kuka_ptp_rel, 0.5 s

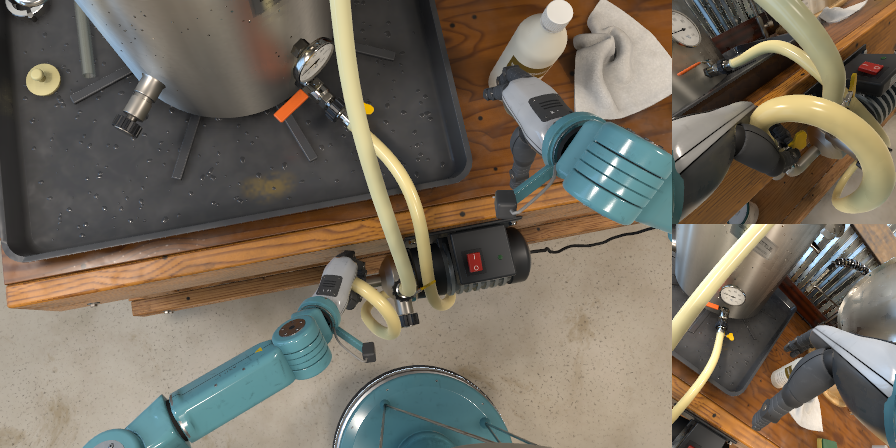R joints 94 15 -47 96 46 -115 54, 561 -86 1114, 0 0 -100, 100 0 0, 96, tips 15 -12 123, 21 106 124, 4 106 125. L joints 59 52 -81 123 28 -50 73, 441 110 783, -6 -30 -95, -96 27 -2, 10, tips 22 -37 122, 23 -55 123, 6 -69 127. Torso joints 246. Camera 373 157 1783, 18 -3 -98, -19 -98 0

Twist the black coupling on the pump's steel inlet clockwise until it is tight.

L: GRIP(19.1)
L: SET_thumb({thumb_x -0.7, thumb_y 15.9, thumb_z 3.9})
L: SET_index({index_x 0.3, index_y -10.7, index_z 1.3})
L: SET_middle({middle_x 0.0, middle_y -13.7, middle_z 2.7})
